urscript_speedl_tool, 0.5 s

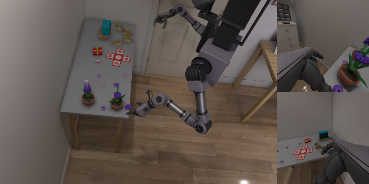R 328 1292 1658, -27 77 -58, -86 8 50, 45, tips 15 5 124, 24 87 126, 5 44 74, -11 40 66, -27 37 59. L 126 1423 890, -51 74 43, 56 -9 82, 71, tips 15 12 123, 26 -104 124, 5 -44 74, -11 -40 66, -27 -38 59. Base. Camera 2296, 9 80 59, 99 -11 0

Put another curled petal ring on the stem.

speedl(in_tool([0.000, 0.000, 0.000, 0.00, 0.00, 0.00]), a=5) # right
rq_move(136) # right
set_thumb([0.000, 0.000, 0.000]) # right
set_index([0.000, 0.000, 0.000]) # right
set_middle([0.000, 0.000, 0.000]) # right
set_ring([0.000, 0.000, 0.000]) # right
set_little([0.000, 0.000, 0.000]) # right
speedl(in_tool([-0.010, 0.062, 0.126, 0.01, -0.05, 0.08]), a=5) # left
rq_move(112) # left
set_thumb([0.000, -0.022, 0.002]) # left
set_index([-0.002, 0.028, 0.003]) # left
set_middle([0.000, 0.000, 0.000]) # left
set_ring([0.000, 0.000, 0.000]) # left
set_little([0.000, 0.000, 0.000]) # left
set_base([0.000, 0.000, 0.000])
